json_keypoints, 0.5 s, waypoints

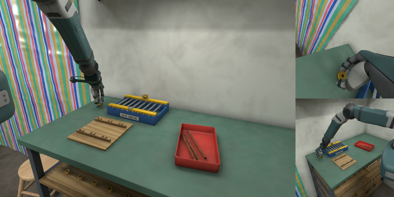R 740 5 31, -5 -1 -100, 100 1 -5, 23, tips 15 26 124, 25 63 126, 6 65 125. Base. Camera -112 -331 393, 93 8 -36, 9 -100 0
{"arm": {"points": [746.7, 6.6, 150.9, 718.9, 4.8, 32.2, 761.4, 5.0, 29.9], "thumb": [14.6, 26.1, 124.5], "index": [24.5, 62.5, 126.0], "middle": [6.4, 64.8, 124.8]}, "base": [0.0, 0.0, 0.000]}

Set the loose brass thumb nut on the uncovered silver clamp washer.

{"arm": {"points": [746.5, 6.7, 162.1, 726.1, 5.0, 43.0, 753.7, 5.1, 41.5], "thumb": [17.6, 42.7, 120.4], "index": [22.5, 52.5, 123.0], "middle": [6.4, 58.3, 122.8]}}
